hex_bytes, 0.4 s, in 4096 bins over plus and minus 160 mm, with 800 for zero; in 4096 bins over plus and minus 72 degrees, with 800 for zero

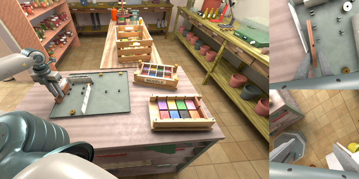R 527 394 18, 0 100 0, 83 0 -56, 128. L -465 536 492, 0 100 0, 100 0 -7, 28. Base. Head 34 45. Camera 1426, 0 70 71, 100 0 0

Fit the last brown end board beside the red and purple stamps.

80080080080080080000080080083C800800800C86800800800800800
